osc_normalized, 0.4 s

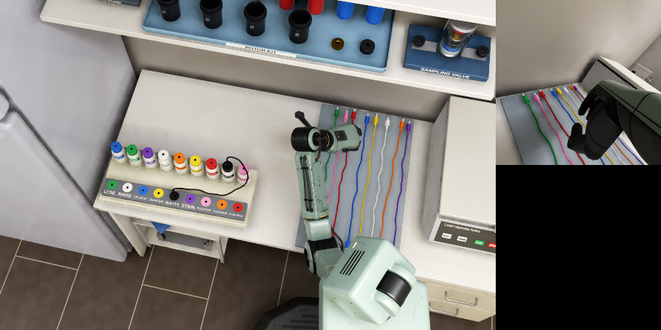R 657 -20 869, 16 -10 -98, 33 -93 15, 10, tips 23 36 129, 23 77 130, 8 53 89, -14 48 80. Base. Camera -177 210 2530, 41 4 -91, 6 -100 -2

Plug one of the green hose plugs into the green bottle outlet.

[0.485, 0.027, -0.081, 0.189, -0.193, -0.466, 0.82, 0.000, 0.000, 0.000, 0.000, 0.000, 0.000, 0.000, 0.000, 0.000, 0.000, 0.000, 0.000, 0.000, 0.000, 0.000]
